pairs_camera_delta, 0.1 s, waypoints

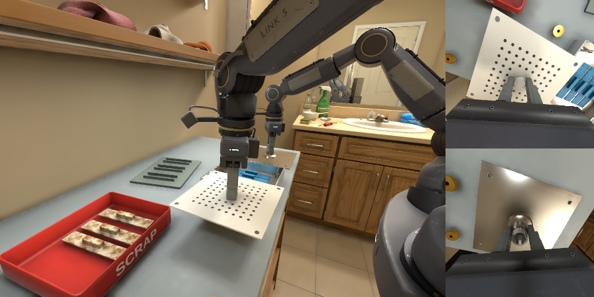R 197 3 860, -3 95 31, 7 -31 95, 31. L 19 85 427, -4 94 32, 8 -32 94, 25. Base. Camera 301, 3 -95 -31

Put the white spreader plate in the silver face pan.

R: position x=+0 y=+0 z=+0 rotation rx=+0.0 ry=+0.4 rz=+0.3 grip=-11 | L: position x=+30 y=-31 z=+95 rotation rx=-0.3 ry=-0.4 rz=-0.3 grip=-11 | base forward=+0 left=+0 turn_left=+0.0
